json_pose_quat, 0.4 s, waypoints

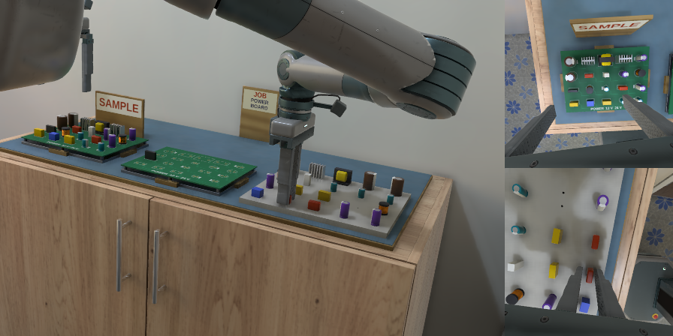R 489 -353 39, 0 0 -100, -100 9 0, 24. L 617 283 169, 0 0 -100, 0 -100 0, 128. Base. Camera -573 -622 446, 90 30 -31, 33 -94 8
{"right": {"position": [0.489, -0.353, 0.039], "rotation": [0.001, 0.676, -0.737, -0.001], "gripper": 0.024}, "left": {"position": [0.617, 0.283, 0.169], "rotation": [0.000, -1.000, 0.000, 0.001], "gripper": 0.128}, "base": [0.000, 0.000, 0.000]}

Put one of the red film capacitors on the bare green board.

{"right": {"position": [0.488, -0.352, 0.041], "rotation": [0.001, 0.679, -0.734, -0.002], "gripper": 0.008}}
